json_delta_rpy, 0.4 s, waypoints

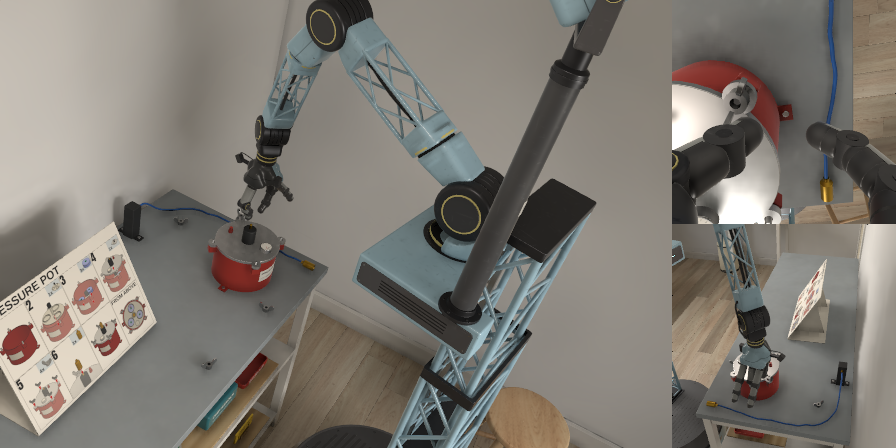R 688 -70 151, 1 1 -100, 2 -100 -1, 32, tips 0 -28 175, 30 125 157, 0 27 178, -30 125 157. Camera -314 1270 1355, 39 -72 -58, -77 -60 23

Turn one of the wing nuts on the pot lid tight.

{"arm": {"position": {"x": 36.0, "y": 24.3, "z": -1.7}, "rotation": {"roll": -0.3, "pitch": 0.2, "yaw": -2.5}, "grip": 0.23, "thumb": {"thumb_x": 0.0, "thumb_y": -1.7, "thumb_z": 0.4}, "index": {"index_x": 0.0, "index_y": -0.3, "index_z": 0.1}, "middle": {"middle_x": 0.0, "middle_y": 0.3, "middle_z": 0.1}, "ring": {"ring_x": 0.0, "ring_y": -0.4, "ring_z": 0.5}}}
